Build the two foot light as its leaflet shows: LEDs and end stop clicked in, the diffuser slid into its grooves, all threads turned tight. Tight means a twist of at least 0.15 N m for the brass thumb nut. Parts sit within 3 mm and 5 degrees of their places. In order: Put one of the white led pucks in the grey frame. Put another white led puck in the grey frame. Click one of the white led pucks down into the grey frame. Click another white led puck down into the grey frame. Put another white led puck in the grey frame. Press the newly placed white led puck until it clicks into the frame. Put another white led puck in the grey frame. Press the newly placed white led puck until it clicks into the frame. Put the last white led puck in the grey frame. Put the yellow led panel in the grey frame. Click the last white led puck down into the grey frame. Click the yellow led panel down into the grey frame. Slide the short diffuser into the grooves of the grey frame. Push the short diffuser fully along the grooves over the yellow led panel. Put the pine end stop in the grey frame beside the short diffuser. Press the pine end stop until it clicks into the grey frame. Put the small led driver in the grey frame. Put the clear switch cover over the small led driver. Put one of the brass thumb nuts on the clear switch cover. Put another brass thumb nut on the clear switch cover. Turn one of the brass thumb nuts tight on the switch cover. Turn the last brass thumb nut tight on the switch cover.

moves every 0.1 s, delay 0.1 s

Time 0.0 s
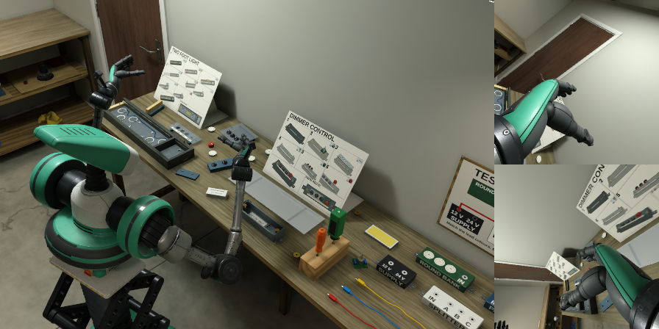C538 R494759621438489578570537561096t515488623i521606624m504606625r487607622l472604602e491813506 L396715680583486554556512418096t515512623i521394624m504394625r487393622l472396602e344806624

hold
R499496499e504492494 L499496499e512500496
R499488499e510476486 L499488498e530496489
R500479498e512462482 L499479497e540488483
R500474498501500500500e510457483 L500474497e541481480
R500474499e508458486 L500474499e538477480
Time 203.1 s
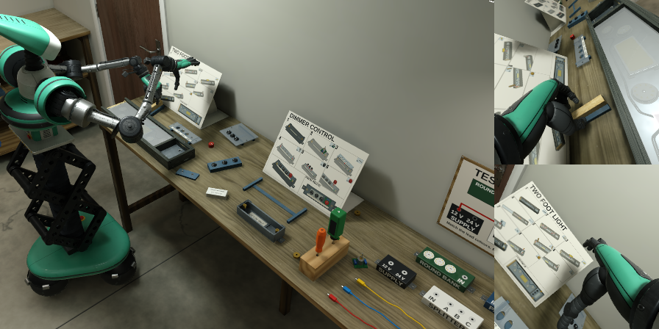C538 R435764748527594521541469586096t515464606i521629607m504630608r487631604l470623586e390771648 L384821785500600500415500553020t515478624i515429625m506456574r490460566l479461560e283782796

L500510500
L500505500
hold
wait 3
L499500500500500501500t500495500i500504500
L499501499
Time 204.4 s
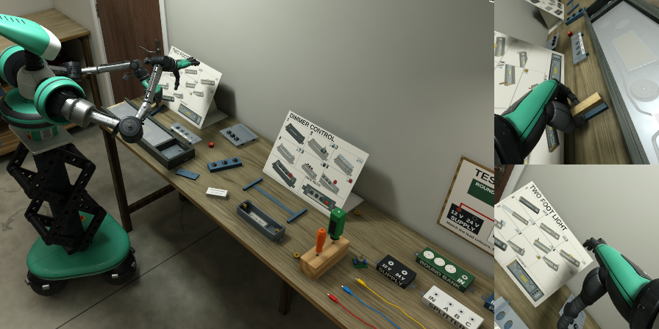C538 R435764748527594521541469586096t515464606i521629607m504630608r487631604l470623586e390771648 L384825784499600500415500553010t515472624i516436625m506456574r490460566l479461560e283784795

Lt500497500i500505500
Lt500496500i500501500
Lt500497499i501505498
Lt501491497i502512496m500500497r500500498l500500498
L500499500t501485495i503517494r500500497l501500497
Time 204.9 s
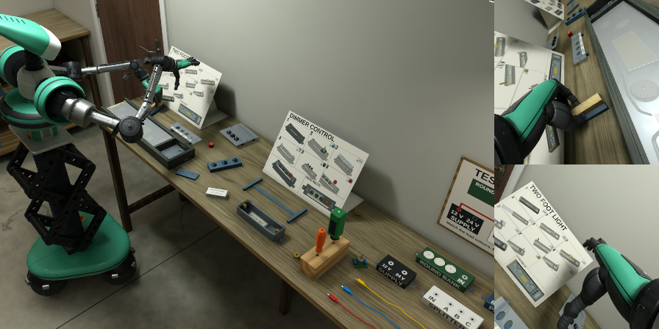C538 R435764747527594521541469586096t515464606i521629607m504630608r487631604l470623586e390771648 L384824784499600500415500553006t515469624i516439626m506456574r490460566l479461560e283784795

L500494500t501484495m500500497r500500497
L500486500t501483495i502516494m500500497r500500497l501499497
L499476500m500500497r500500497
L499469500t502484495m500500497r500500497l500500498
L500468500m500500497r500500497l500500498
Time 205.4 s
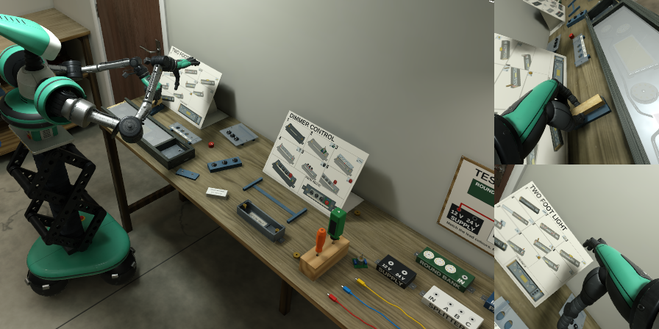C538 R435764748527594521541469586096t515464606i521629607m504630608r487631604l470623586e390771648 L384819784499600500415500553005t515468624i516441625m506456569r490460561l479460555e283782796

L499473500
L500484500m500500497r500499497l500499498
L500494500
Lm500500497l500499498
Lr499499499
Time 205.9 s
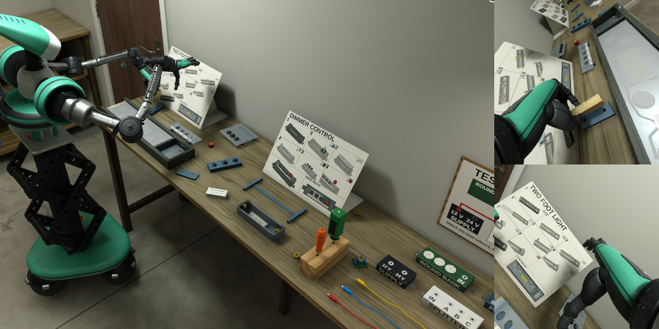C538 R435764748527594521541469586096t515464606i521629607m504630608r487631604l470623586e390771648 L384808784499600500415500553005t515468624i516441625m506456565r491459557l479459552e284778798

hold
hold
L490495500501501497500m500499499r500498499l500499500e487501508
L478490500502503495500
L464487500503505494500
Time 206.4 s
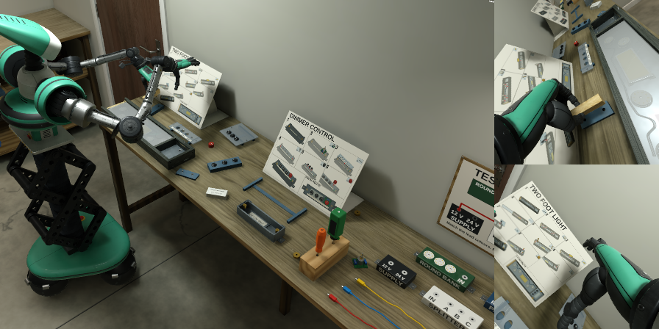C538 R435764747527594521541469586096t515464606i521629607m504630608r487631604l470623586e390771648 L381807784502600501416501554005t515468624i516441625m507455563r490458556l478458551e282778799

L455486500503507493500
L451490500502507496500
L450496499501507500500
L450501499501507502500
L451504500501508503500
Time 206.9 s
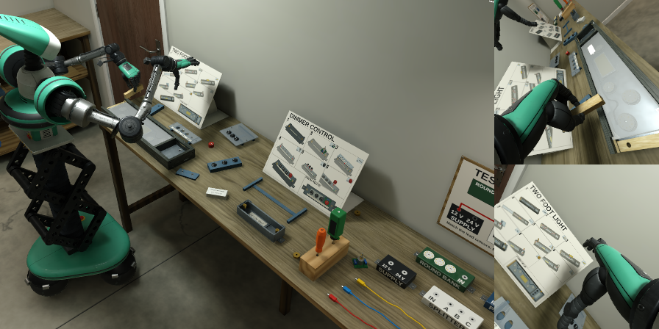C538 R435764748527594521541469586096t515464606i521629607m504630608r487631604l470623586e390771648 L358802784510599505423505563005t515468624i516441625m507455563r490457556l478458551e260782806

L453511501499508506500
L458517501498507509500
L467518501498505509500
L477514500498504507500
L488508499t503483495i503515495
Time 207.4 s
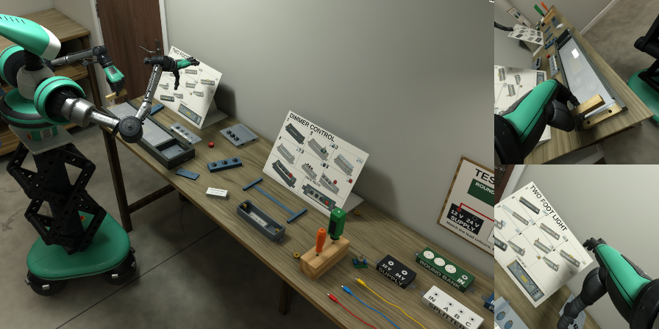C538 R434764748527594521541469586096t515464606i521629607m504630608r487631604l470623586e390771648 L336809784500600503431498572005t515468624i516441625m507455563r490457556l478458551e242782808

hold
L500500500
hold
Lt502485495i502517494
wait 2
L498508501
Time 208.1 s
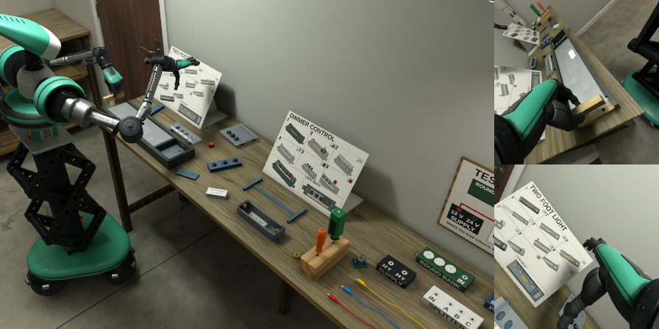C538 R435764748527594521541469586096t515464606i521629607m504630608r487631604l470623586e390771648 L334810784498600502432497573005t516468624i517440626m507455562r490457556l478458551e241782808

L496517503499500499500
L496519502
L498514501
L500507500
hold
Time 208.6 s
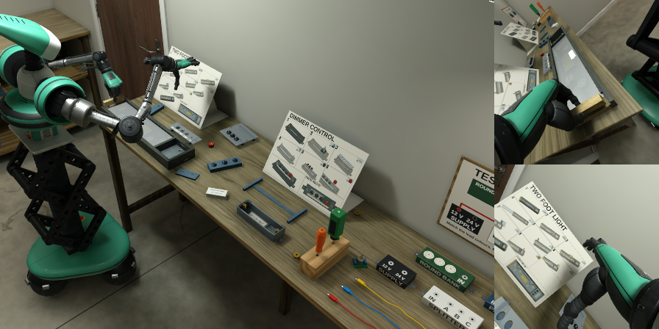C538 R434764748527594521541469586096t515464606i521629607m504630608r487631604l470623586e390771648 L333817784498600501432498573005t516468624i517440626m507455562r490457556l478458551e238784807

L500500500
hold
hold
hold
L500500500499500499500
L501500500499500498500
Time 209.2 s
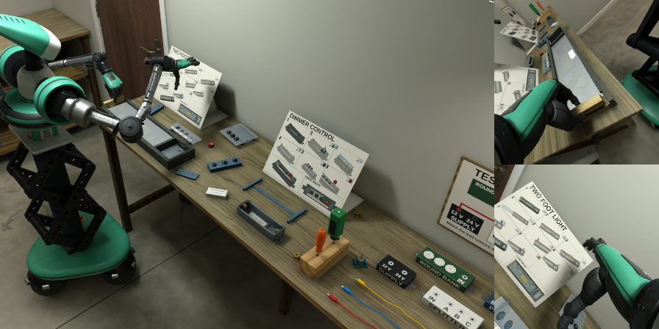C538 R435764748527594521541469586096t515464606i521629607m504630608r487631604l470623586e390771648 L333818784499600501432498573005t516468624i517440626m507455562r490457556l478458551e238784807

L500502501
L500504500
L500505500
L500504500
L500502500
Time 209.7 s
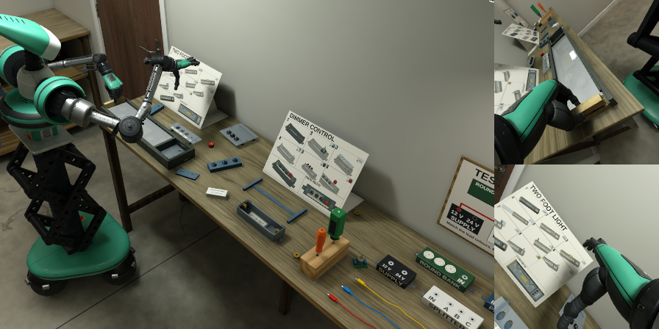C538 R435764748527594521541469586096t515464606i521629607m504630608r487631604l470623586e390771648 L333819785500600500432500573005t516468624i517440626m507455562r490457556l478458551e237784806

Lt503484495
hold
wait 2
L500502499
L500504499
L500505500
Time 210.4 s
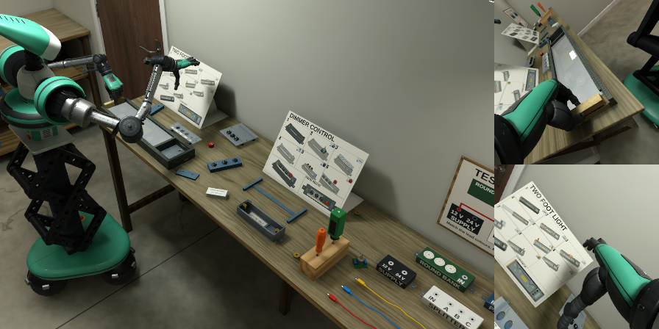C538 R435764748527594521541469586096t515464606i521629607m504630608r487631604l470623586e390771648 L333820785500600500432500573005t516468624i517440626m507455562r490457556l478458551e237785806

L500504500
L500503499
hold
L500503500
hold
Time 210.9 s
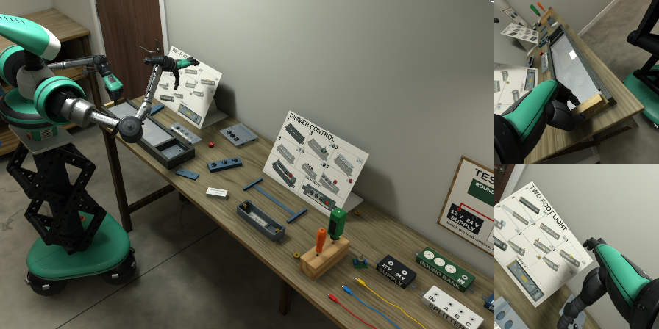C538 R434764747527594521541469586096t515464606i521629607m504630608r487631604l470623586e390771648 L333821785500600500432500573005t516468624i517441626m507455562r490457556l478458551e237785806

hold
Lt501492498i500508498
Lt501500500i500501500
Lt500501500i500499500
Lt500501500i500499500
Lt500502500i500498500
Lt500502500i500497500
